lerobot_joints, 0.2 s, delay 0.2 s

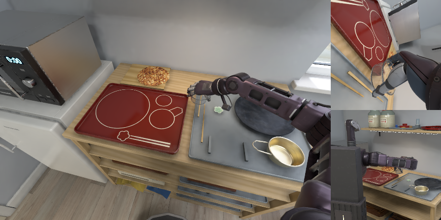R joints 65 61 -73 90 89 -36 -50, 581 -249 918, 43 -10 -90, 43 90 11, 80, tips 12 -8 104, 17 87 105, 4 83 105, -10 84 103, -23 79 90. Torso joints 662. Base. Head -10 48. Camera 128 -17 1381, 65 -11 -75, -17 -98 0
{"j1.pos": 64.5, "j2.pos": 61.0, "j3.pos": -73.3, "j4.pos": 90.3, "j5.pos": 89.3, "j6.pos": -35.9, "j7.pos": -49.9, "grip.pos": 99, "thumb_x.pos": 12.1, "thumb_y.pos": -7.7, "thumb_z.pos": 104.0, "index_x.pos": 17.4, "index_y.pos": 87.4, "index_z.pos": 104.8, "middle_x.pos": 3.5, "middle_y.pos": 82.6, "middle_z.pos": 104.9, "ring_x.pos": -10.4, "ring_y.pos": 83.6, "ring_z.pos": 102.6, "little_x.pos": -23.3, "little_y.pos": 79.3, "little_z.pos": 89.7, "t1.pos": 662.4, "forward.pos": 0.0, "left.pos": 0.0, "turn_left.pos": 0.0, "pan.pos": -10.0, "tilt.pos": 48.5}

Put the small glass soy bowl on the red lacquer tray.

{"j1.pos": 68.3, "j2.pos": 44.0, "j3.pos": -73.4, "j4.pos": 78.0, "j5.pos": 85.6, "j6.pos": -39.5, "j7.pos": -49.2, "grip.pos": 81, "thumb_x.pos": 11.0, "thumb_y.pos": 10.9, "thumb_z.pos": 107.2, "index_x.pos": 16.8, "index_y.pos": 77.0, "index_z.pos": 107.9, "middle_x.pos": 3.6, "middle_y.pos": 75.5, "middle_z.pos": 104.9, "ring_x.pos": -9.5, "ring_y.pos": 81.2, "ring_z.pos": 102.8, "little_x.pos": -23.4, "little_y.pos": 79.7, "little_z.pos": 89.8, "t1.pos": 662.4, "forward.pos": -0.1, "left.pos": 0.0, "turn_left.pos": 0.0, "pan.pos": -10.0, "tilt.pos": 48.5}
